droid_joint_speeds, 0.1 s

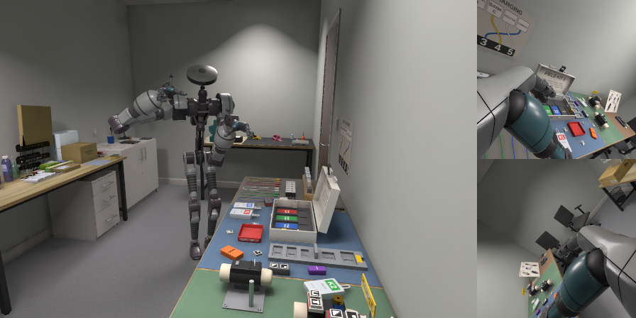R joints 73 65 -28 136 -150 85 -33, 669 -311 594, 87 46 -18, 44 -89 -13, 119, tips 21 -14 152, 30 130 154, 6 130 155. L joints 42 -19 -4 117 -18 -70 68, 799 36 363, 72 -57 -40, -63 -77 -3, 119, tips 21 14 152, 30 -130 154, 6 -130 154. Torso joints 521. Base. Camera 2489 -576 626, -92 34 -22, 34 94 0

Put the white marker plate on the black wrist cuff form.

[-0.01, 0.01, 0.01, 0.00, 0.01, -0.01, 0.00, 0.00, 0.000, 0.000, 0.000, 0.000, 0.000, 0.000, 0.000, 0.000, 0.000, 0.00, 0.00, -0.01, 0.00, -0.01, 0.00, 0.00, 0.00, 0.000, 0.000, 0.000, 0.000, 0.000, 0.000, 0.000, 0.000, 0.000, 0.000, -0.010, -0.072, 0.01]
